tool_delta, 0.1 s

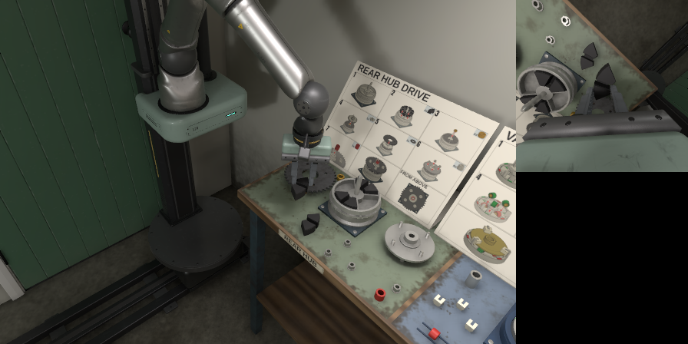R 117 645 725, 0 100 -1, -99 0 10, 30. Base. Camera 1559, 1 65 76, 100 -1 0

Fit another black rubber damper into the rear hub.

R497485487500500457497
